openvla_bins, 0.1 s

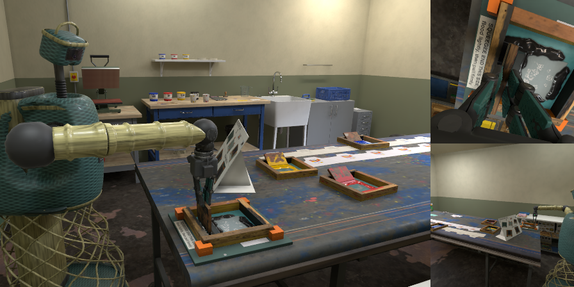R -40 187 1105, -2 97 26, 93 -8 36, 12. Base. Camera 597, 1 -97 -26

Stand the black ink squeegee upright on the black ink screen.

128 130 128 128 128 128 1 128 128 128
